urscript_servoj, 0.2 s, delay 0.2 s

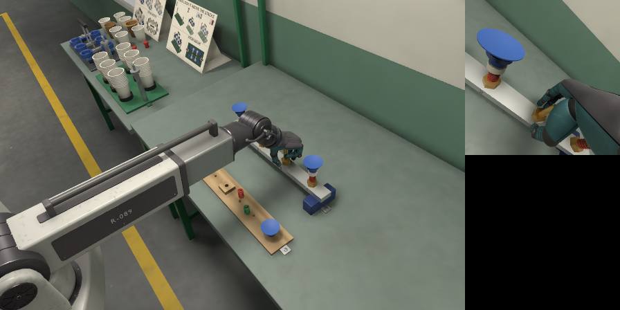R joints -22 83 120 -5 -47 8, 703 262 80, -2 -1 -100, 96 27 -2, 36, tips 15 22 122, 24 73 123, 6 73 123, -9 31 78, -18 32 69. Torso joints 706. Base. Camera 395 -449 862, 14 71 -69, 94 -32 -13
servoj([-0.3772, 1.4489, 0.120, -0.0924, -0.8289, 0.1469])
rq_move(156)
set_thumb([0.015, 0.022, 0.122])
set_index([0.024, 0.073, 0.123])
set_middle([0.006, 0.073, 0.123])
set_ring([-0.009, 0.031, 0.078])
set_little([-0.018, 0.032, 0.069])
set_torso([0.706])
set_base([0.000, 0.000, 0.0000])

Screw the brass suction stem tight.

servoj([-0.2406, 1.4559, 0.166, 0.5590, -1.0972, -1.0671])
set_ring([-0.009, 0.031, 0.077])
set_little([-0.018, 0.032, 0.071])
set_base([0.000, 0.000, -0.0001])
